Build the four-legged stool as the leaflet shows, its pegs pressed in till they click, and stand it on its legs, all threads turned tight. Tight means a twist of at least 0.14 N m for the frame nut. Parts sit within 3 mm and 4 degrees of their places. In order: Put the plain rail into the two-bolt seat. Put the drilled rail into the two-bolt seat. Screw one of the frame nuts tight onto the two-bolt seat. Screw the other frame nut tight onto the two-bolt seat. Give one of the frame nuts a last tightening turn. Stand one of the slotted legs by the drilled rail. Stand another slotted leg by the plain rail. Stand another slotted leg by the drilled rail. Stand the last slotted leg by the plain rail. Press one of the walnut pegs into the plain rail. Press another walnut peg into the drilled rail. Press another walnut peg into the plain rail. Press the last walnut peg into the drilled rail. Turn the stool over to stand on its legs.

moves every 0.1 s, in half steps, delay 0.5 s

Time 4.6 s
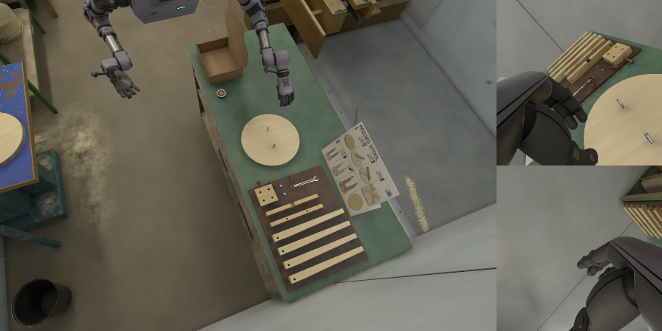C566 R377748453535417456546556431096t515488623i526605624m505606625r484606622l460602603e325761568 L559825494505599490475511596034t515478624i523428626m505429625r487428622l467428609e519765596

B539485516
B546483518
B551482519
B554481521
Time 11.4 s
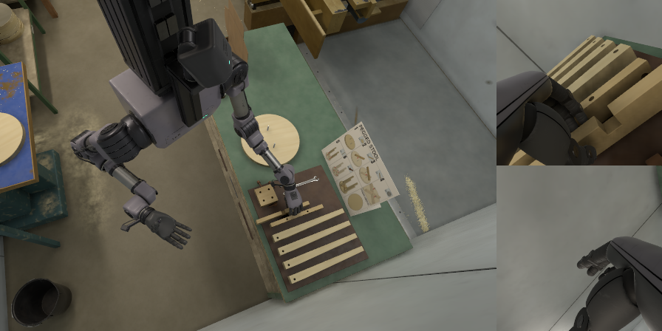C566 R446748299549417473569556453096t515488623i526605624m505606625r484606622l460602603e355761387 L573876357509597479469523592027t515474625i522432625m505433625r487431622l467431609e510786428

Lt500496499i500501500m500502500r500502500l500502500
Lt500493499i500504500m500505500r500505500l501505500
hold
Lt500496500i500504500m500505500r500505500l501505500
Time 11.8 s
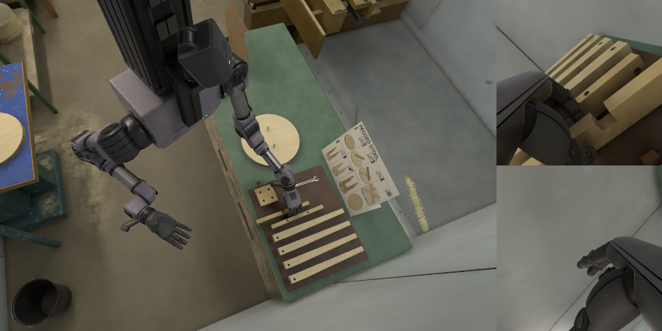C566 R446748299549417473569556453096t515488623i526605624m505606625r484606622l460602603e355761387 L572877357509597479469523592028t515475625i522432625m505432625r487431622l467431609e511786428

Lt500502500i500504500m500501500r500505500l501505500
Lt500501500i500501500r500505500
Lt501485495i500506498m500504498r500502499
Lt503471489i499513495m500508497r500505498
Lt504464483i499517493m500510496r500506498l500502500
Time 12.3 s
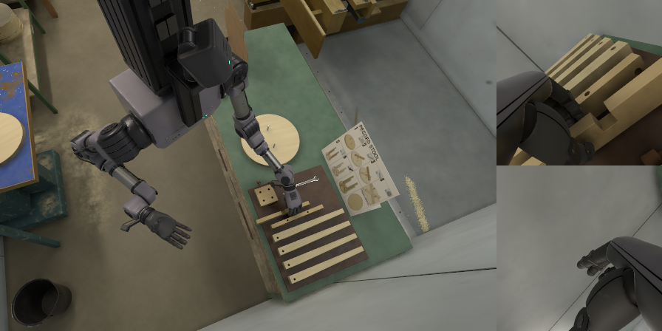C566 R446748299549417473569556453096t515488623i526605624m505606625r484606622l460602603e355761386 L572877357509597479469523592019t515469624i522434625m505436625r488435622l468435609e511786428

Lt504466484l500503499
Li499518493m500510496l500503499
hold
Ll500501500
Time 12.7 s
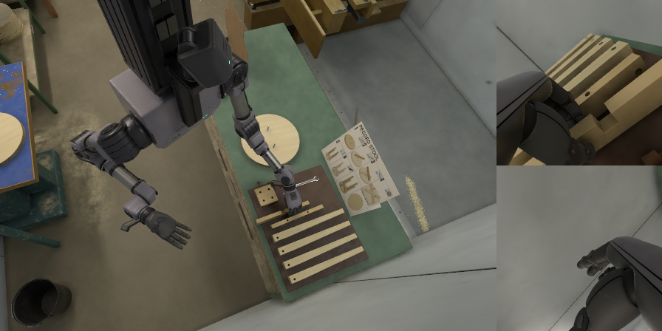C566 R446748299549417473569556453096t515488623i526605624m505606625r484606622l460602603e355761386 L572877357509597479469523592018t515470624i522437625m505437625r488439622l469439609e511786428

L500492500
L499460499
L500430503500498503500
L497428520501486507500
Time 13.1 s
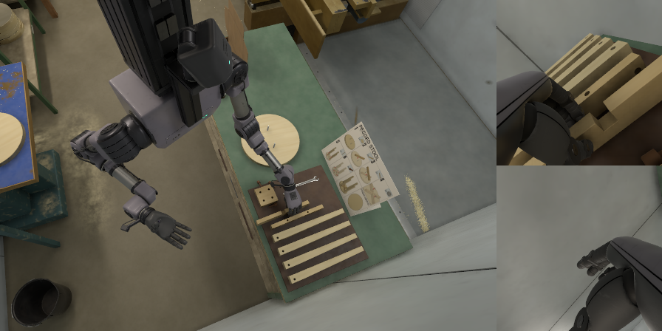C566 R446748299549417473569556453096t515488623i526605624m505606625r484606622l460602603e355761386 L572877357509597479469523592014t515467623i522438625m505438625r488439622l469440609e511786428

L495444541504472510500
L489462558505458517500
L490480568507450518500
L490486571507448518500
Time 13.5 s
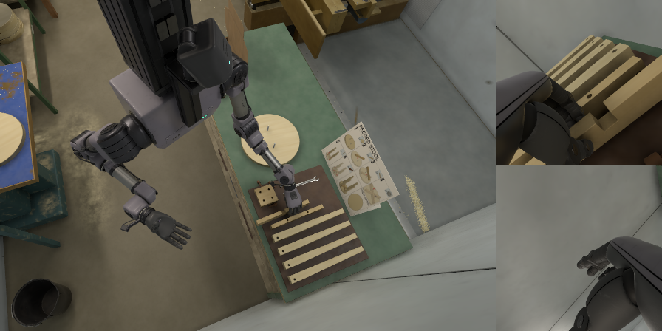C566 R446748299549417473569556453096t515488623i526605624m505606625r484606622l460602603e355761386 L572873357509597479469523592014t515467624i522438625m505438625r488439622l469440609e509787429

L489488572505448517500
L488490573507446516500
L486490572508444514500
L485490570507444513500
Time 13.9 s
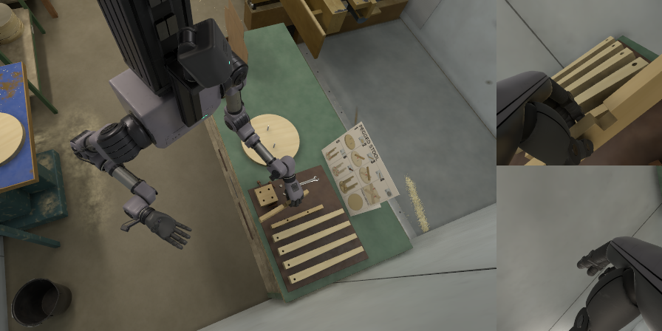C566 R446748299549417473569556453096t515488623i526605624m505606625r484606622l460602603e354761386 L571861365504598483450517585014t515467624i522438625m505438625r488439622l469440609e498788440

L485490573507444510500
L485492570507446510500
L483492569508444509500
L483494569508444506500
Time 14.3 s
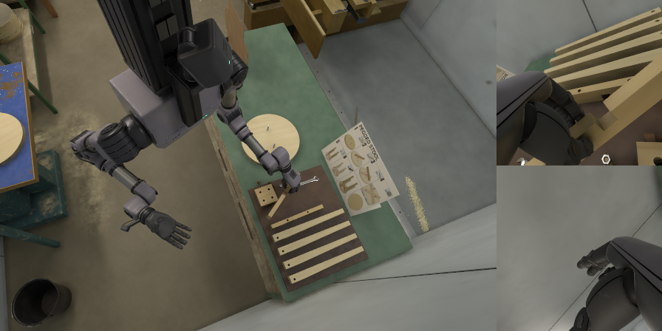C566 R446748299549417473569556453096t515488623i526605624m505606625r484606622l460602603e354761386 L568858382497599488419504558014t515467624i522438625m505438625r488439622l469441609e489787448

L482494570507444504500r500506498l499502500
L482492568507444504500
L482494568508442503500
L481494566508444503500l499502500
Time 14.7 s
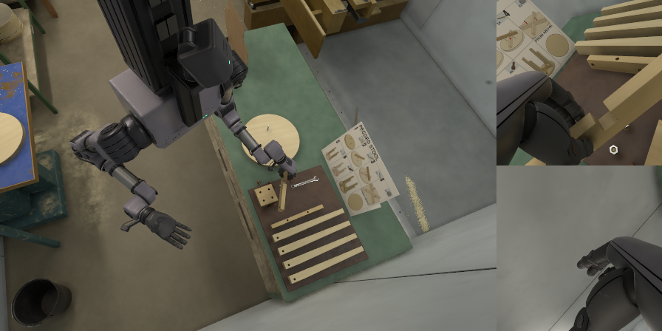C566 R446748299549417473569556453096t515488623i526605624m505606625r484606622l460602603e354761386 L564855397492599490402494519014t515467624i522438625m505438625r488439622l469441609e482785455

L479496565508444503500l499502500
L481496566508444500500l499502500
L481496563510446499500l499501500
L478496566510444499500l499500500
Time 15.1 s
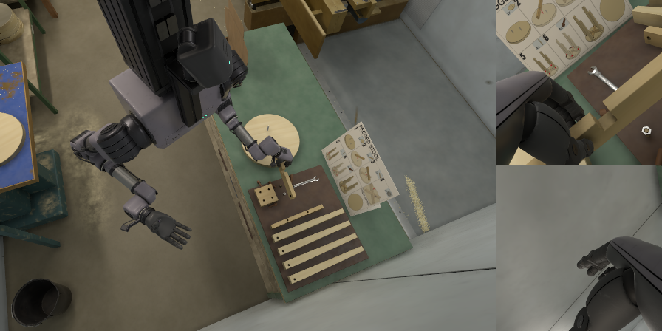C566 R446748299549417473569556453096t515488623i526605624m505606625r484606622l460602603e355761386 L561853413493599492403491477014t515467624i522438625m505439625r488440622l469441609e477783460

L478498563510442499500l499500500
L479500562513444499500l499501500
L478502560513444499500l499502499
L478506560513446499500l499502499
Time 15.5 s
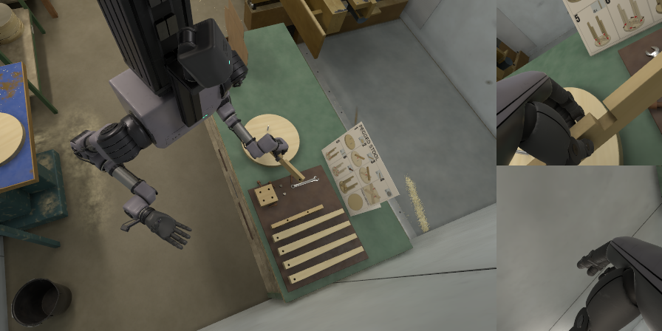C566 R446748299549417473569556453096t515488623i526605624m505606625r484606622l460602603e355761386 L557852427495600494422493438014t516467624i522438625m505439625r488440622l470442609e476782463

L475512560513446499500l499501500
L475516560513444499500l498501500
L475524555513446499500l498501500
L481540544511456500500l499502500
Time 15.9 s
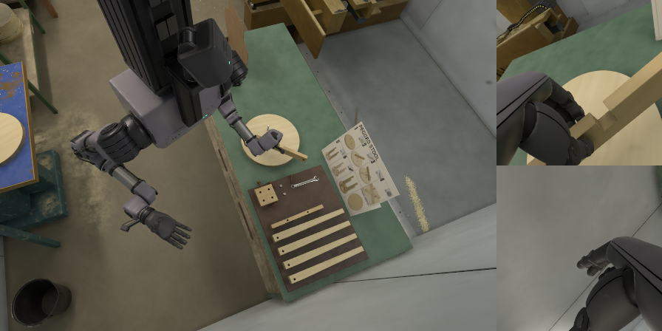C566 R446748299549417473569556453096t515488623i526605624m505606625r484606622l460602603e355761386 L552851441498600501456500410014t516467624i522438625m505439625r488440622l469441609e478781466

L487556530508470503500l499502500
L493560515504484501500l499502500
L497554506l498501500
L499530501l498500500
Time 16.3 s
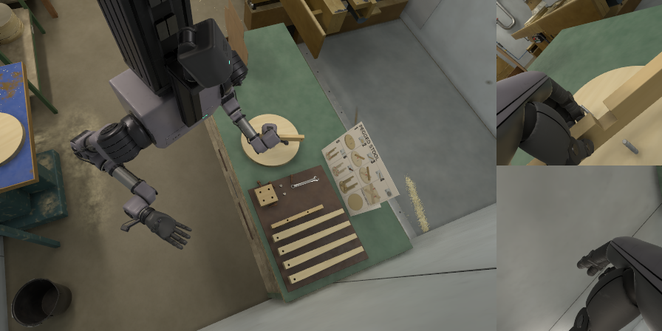C566 R446748299549417473569556453096t515488623i526605624m505606625r484606622l460602603e355761386 L546853455499600509496509400014t516467624i522438625m505439625r488440621l470442609e483781469

L501508499l498500500
Ll498501500
Ll498502499
L499500501l498502499
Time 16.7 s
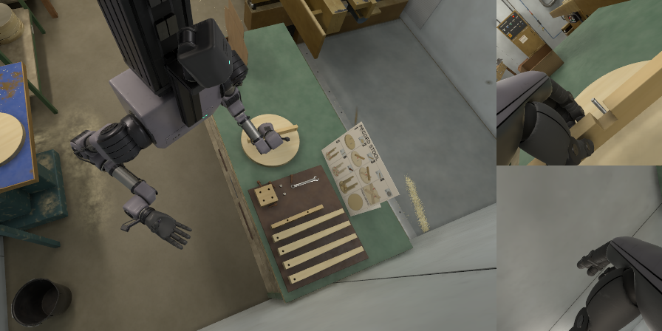C566 R446748299549417473569556453096t515488623i526605624m505606625r484606622l460602603e355761387 L543864462496599514521515403014t516467624i522438625m505439625r488440621l470442609e488782466

L497510503500502500500l498502499
L494518503499504499500l498501500
L496520501499506499500r500504499l498500500
L497518503t503466484l498500500
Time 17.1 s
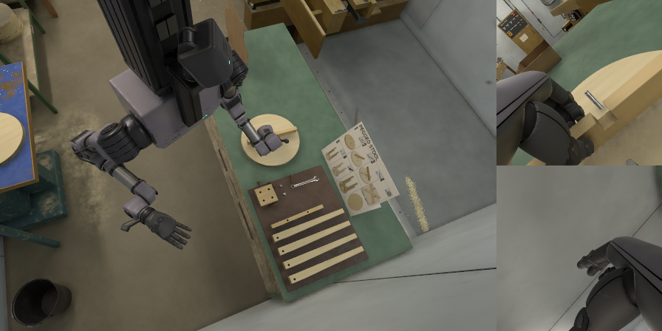C566 R446748299549417473569556453096t515488623i526605624m505606625r484606622l460602603e355761387 L543868462496599514521515403014t516467624i522438625m505439625r488440621l469441609e489783464

L499514501499502499500l498501500
L499508501r500505498l498501500
L500504500l498501500
Ll498501500
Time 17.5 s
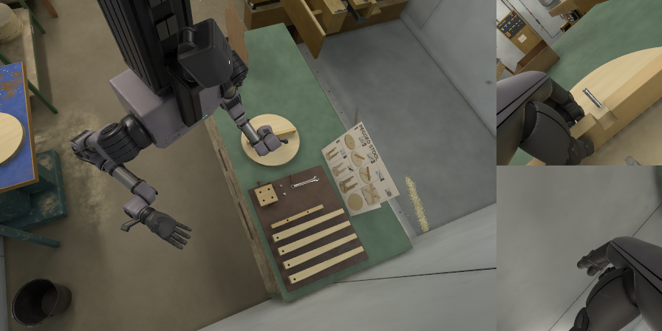C566 R446748299549417473569556453096t515488623i526605624m505606625r484606622l460602603e355761387 L543870462496599514519514403014t516467624i522438625m505439625r488440621l470442609e488783464

Ll498501500
Ll498501500
Lt501476491i499513496m500506498r500503499l498501500
Lt500493498i500504499m500502499r500501500
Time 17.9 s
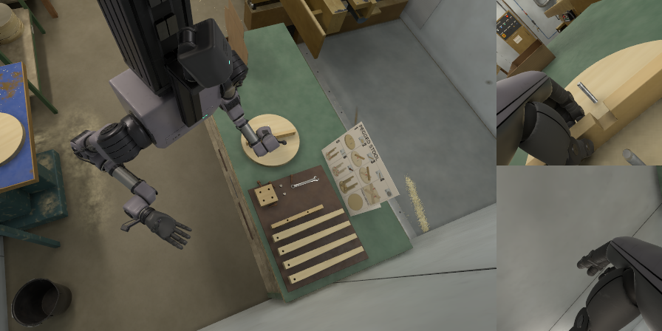C566 R446748299549417473569556453096t515488623i526605624m505606625r484606622l460602603e355761387 L542873463497599513517513402014t516467624i522438625m505439625r488440622l469441609e488784462

Lt500501500i500499500m500499500r500499500l500499500
hold
Li500499500m500499500r500499500l500498500
Lt500500499m500499500r500499500
Lt500503500i500497500m500497500r500497500l499497500
Lt500509500i501492500m500493500r499491500l498492500
Lt500509500i501491500m500493500r499491500l498491500
Lt500506500i501495500l498492500
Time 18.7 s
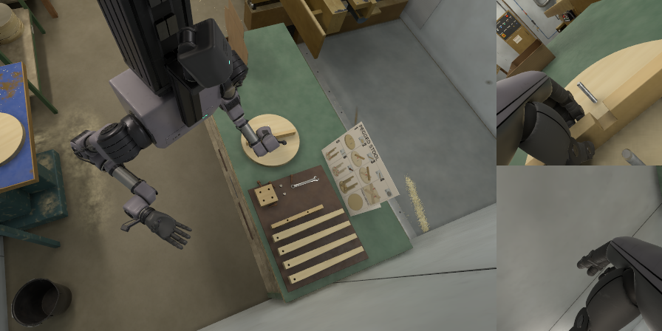C566 R446748299549417473569556453096t515488623i526605624m505606625r484606622l460602603e355761386 L542873463497599513517513402018t515470624i522436625m505437625r488439622l469440609e488784462

Li500499500
Lt500500501i500502500
L500494500
L500474500
L500454500
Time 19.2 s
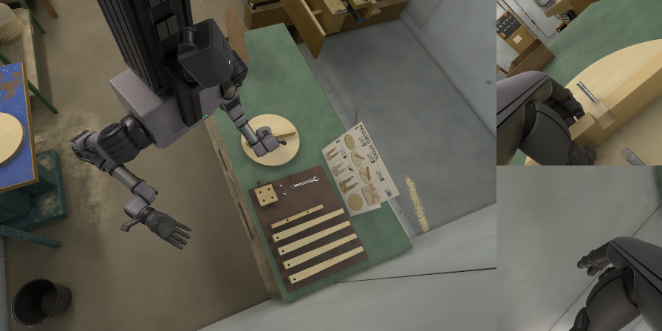C566 R446748299549417473569556453096t515488623i526605624m505606625r484606622l460602603e355761386 L542874463497599513517513402032t515476624i523429625m505431625r487431622l468432609e488784462

L499444501
L499450501
L500470500
hold
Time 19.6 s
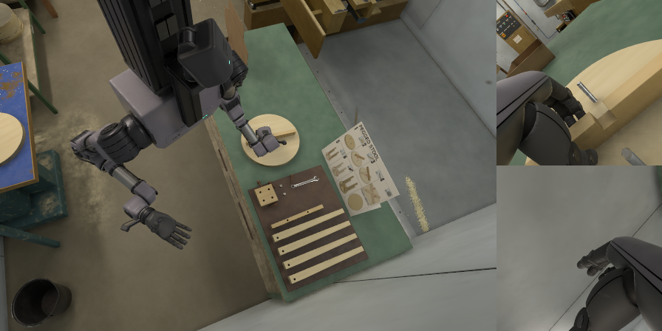C566 R446748299549417473569556453096t515488623i526605624m505606625r484606622l460602603e355761386 L542873463497599513517513402035t515478624i523428625m505429625r487429622l467428609e488784462

hold
L500500500
L504496493499506501500t500497500i500501500m500502500r500502500l500502500
L519486462494528506500m500500501
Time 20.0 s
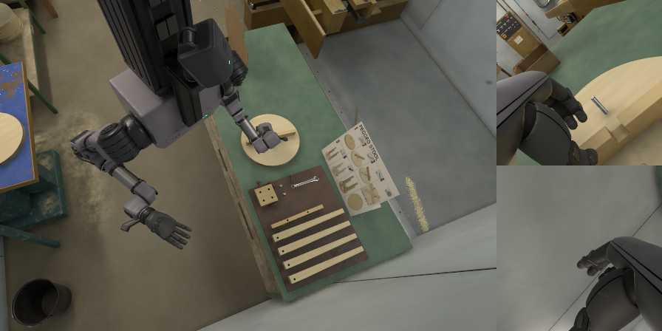C566 R446748299549417473569556453096t515488623i526605624m505606625r484606622l460602603e355761386 L542862463498599513517513402034t515478625i523429625m505429625r487429622l467428609e486781469

L534478431490550507500t500489498i500504500m500502500
L538476419487560507500t500499500i500502500m500501500
L537478423489560508500
L537478420489562508500
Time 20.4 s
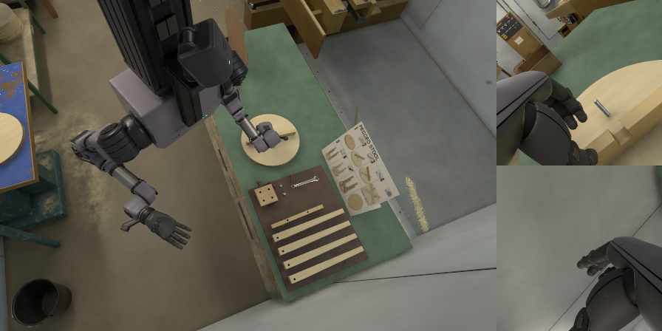C566 R446748299549417473569556453096t515488623i526605624m505606625r484606622l460602603e355761386 L542861463497599513517513402034t515478625i523429625m505429625r487429622l467428609e486781469

L537480417487560507500
L537480417489562508500
L537480417490562507500
L534482417489560505500
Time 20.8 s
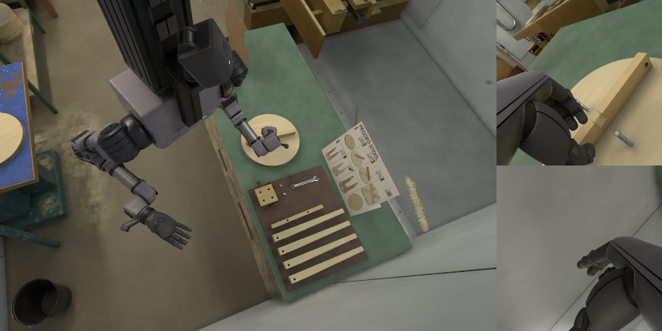C566 R446748299549417473569556453096t515488623i526605624m505606625r484606622l460602603e355761387 L548857450496600508485507401025t515471624i522432625m505431625r487431622l467430609e483783464

L534484417490560504500
L537482414490562504500
L534482414490560504500
L532482413491562503500
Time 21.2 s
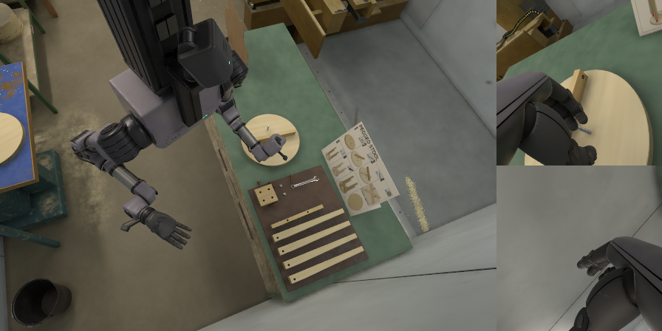C566 R446748299549417473569556453096t515488623i526605624m505606625r484606622l460602603e355761387 L556852432491600502441497419029t515475625i522431625m505431625r487431622l467430609e482785458

L530484416492562500500
L531484414492562500500
L531482411492562500500
L531482411490562498500
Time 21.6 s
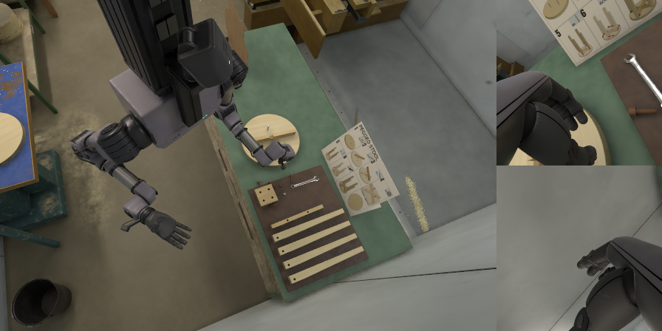C566 R446748299549417473569556453096t515488623i526605624m505606625r484606622l460602603e355761387 L564848413487599501412489455029t515475625i522431625m505431625r487431622l467430609e484786451

L528482414490562498500
L528482414492562497500
L528482411490562496500
L528484411490562496500
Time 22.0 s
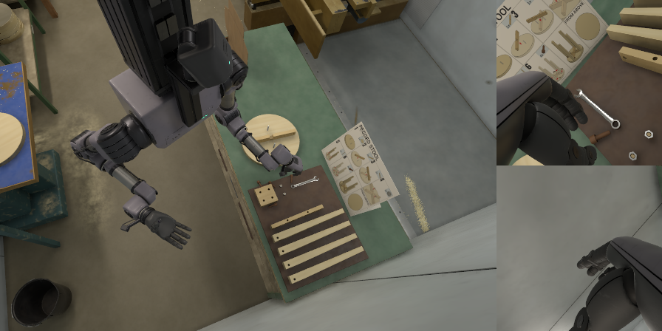C566 R446748299549417473569556453096t515488623i526605624m505606625r484606622l460602603e355761387 L571844394487599502401487501029t515475625i522431625m505431625r487431622l467430609e489788444

L524486424493554496500
L513490456494530497500
L503498486497510500500
hold
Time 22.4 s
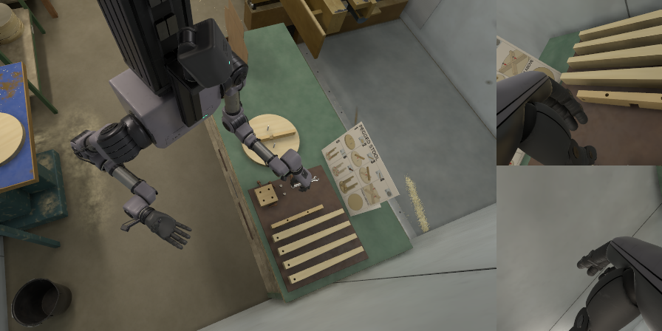C566 R446748299549417473569556453096t515488623i526605624m505606625r484606622l460602603e355761387 L578840375489599502413490547029t515475625i522431625m505431625r487431622l467430609e498788435

hold
R500502500
R500512500e500512500 L499512501e499512501
R500528500e500528500 L499528501e499530501
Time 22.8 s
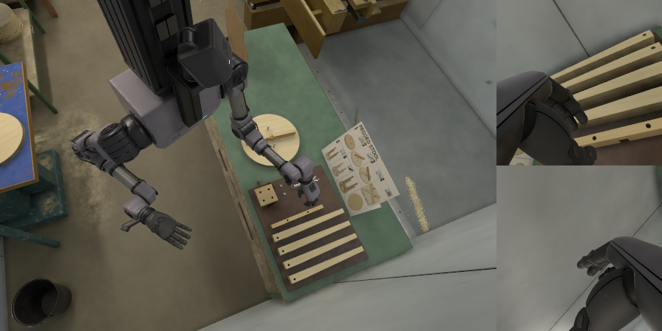C566 R446748299549417473569556453096t515488623i526605624m505606625r484606622l460602603e355761387 L583837359493600500436496577029t515475625i522431625m505431625r487431622l467430609e507787427

R500540500e500540500 L499540501e500540500
R500542500e500542500 L500542500e500542500
R500536500e499538499 L501536499e500540500
R500522500e499524499 L500522500e500526500
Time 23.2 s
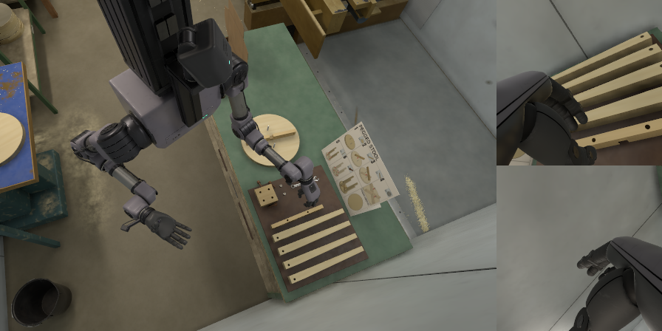C566 R446749299549417473569556453096t515488623i526605624m505606625r484606622l460602603e355761387 L583837359493600500436496577029t515475625i522431625m505431625r487431622l467430609e508787427

hold
hold
L516524485499522496500
L532548469499546493500
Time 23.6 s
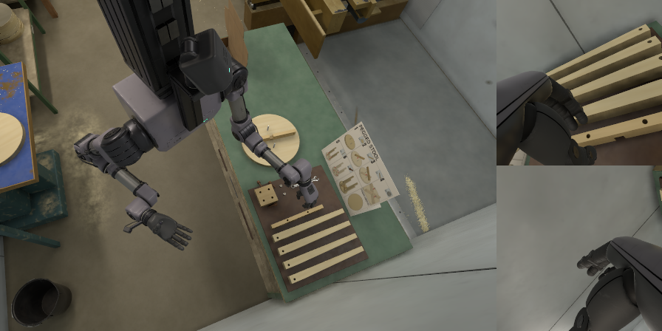C566 R446756299549417473569556453096t515488623i526605624m505606625r484606622l460602603e355769387 L583845359493600500436495577029t515475625i522431625m505431625r487431622l467430609e508794427

L539552465499552490500
L534550469497548491500
L520554481497530494500
L510550493499512496500
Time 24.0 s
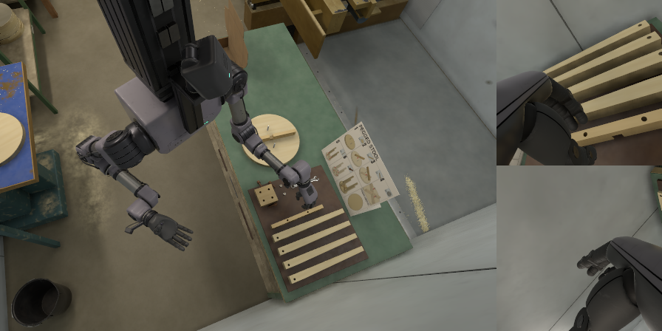C566 R446759299549417473569556453096t515488623i526605624m505606625r484606622l460602603e354772386 L583848359493600500436496577029t515475625i522431625m505431625r487431622l467430609e508797427

L500532500
L500510500500500500500
hold
hold
